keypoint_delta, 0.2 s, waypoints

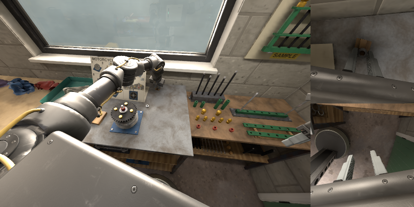R 478 354 136, 0 100 0, 98 0 18, 39. L 20 570 685, 5 93 36, 91 11 -40, 23. Base. Head 22 49. Camera 605, 0 75 66, 100 0 0

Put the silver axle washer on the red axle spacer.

R500500500 L497491486480498507521503489 B500500500
